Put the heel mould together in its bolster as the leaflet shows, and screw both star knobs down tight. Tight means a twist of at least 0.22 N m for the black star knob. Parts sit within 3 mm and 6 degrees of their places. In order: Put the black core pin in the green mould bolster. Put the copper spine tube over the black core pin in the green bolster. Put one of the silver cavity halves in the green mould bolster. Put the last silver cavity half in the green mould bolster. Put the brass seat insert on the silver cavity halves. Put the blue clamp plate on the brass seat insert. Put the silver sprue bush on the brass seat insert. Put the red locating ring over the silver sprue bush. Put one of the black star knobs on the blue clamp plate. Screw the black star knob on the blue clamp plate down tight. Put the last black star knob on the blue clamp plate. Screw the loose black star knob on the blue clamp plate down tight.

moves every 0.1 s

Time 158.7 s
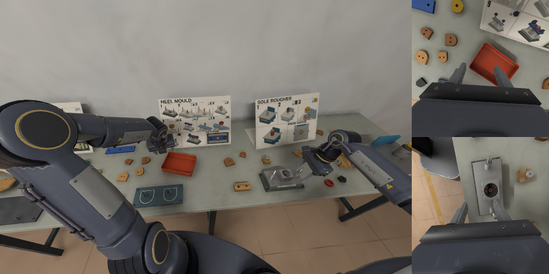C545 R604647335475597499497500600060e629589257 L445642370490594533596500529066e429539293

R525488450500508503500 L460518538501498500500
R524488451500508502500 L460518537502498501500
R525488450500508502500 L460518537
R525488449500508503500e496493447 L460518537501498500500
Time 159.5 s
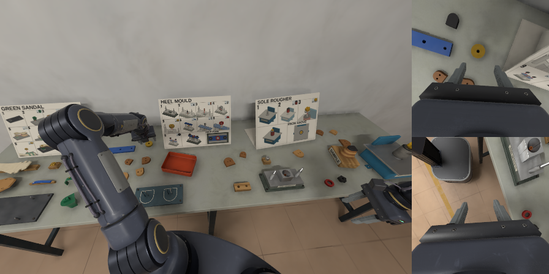C545 R626637293469595508522499598060e625579212 L413658402488593534594500534066e419558317

R519490461500506502500 L488504512
R515493470499505502500
R508496484
hold
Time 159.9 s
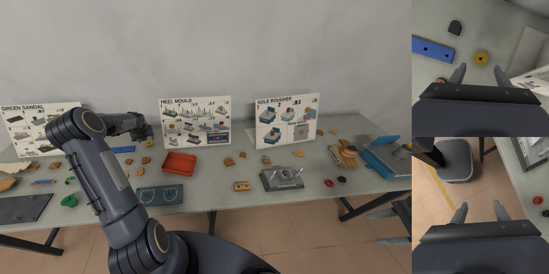C545 R632634280467594510528500596060e621578202 L410659405487593535594500534066e418561320

hold
hold
L498508503
L497518506
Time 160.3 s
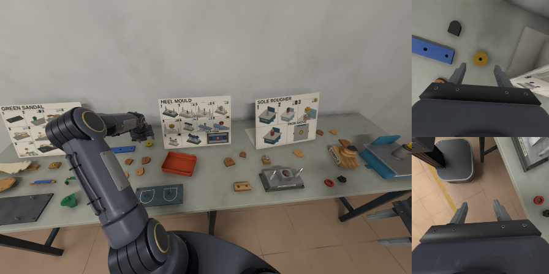C545 R632634280467594509528500596060e621578203 L410660406487593535594500534066e418562320

L496525509
L496526510
L497523508
L498517505
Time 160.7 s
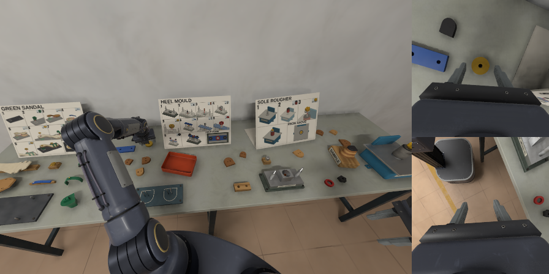C545 R632634280467594509528500596060e621578202 L409671410487593535594500534066e417570326

L498508503
L499502501501500500500
hold
L500499499
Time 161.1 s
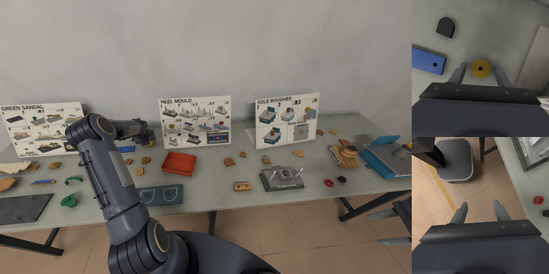C545 R632634280467594509528500596060e621578202 L408673411487593536594500534066e417571327

L500499499500500500460
L500499499500500500460
L500499499500500500460
L500500499500500500460
